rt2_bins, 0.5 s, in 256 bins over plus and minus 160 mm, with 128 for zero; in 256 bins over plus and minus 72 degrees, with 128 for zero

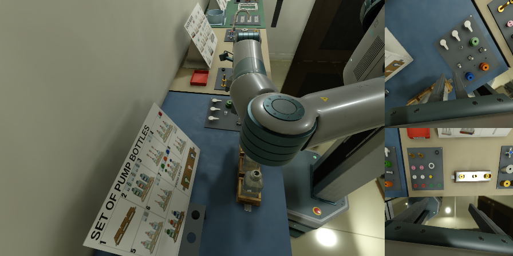R 440 -382 277, 0 0 -100, 0 -100 0, 128. L 499 198 143, -1 1 -100, -30 -95 -1, 24. Base. Camera 442 742 662, 28 -58 -77, -93 -36 -7

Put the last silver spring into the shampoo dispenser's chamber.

0 128 127 128 128 128 128 0 162 69 89 128 128 137 207 128 128 128
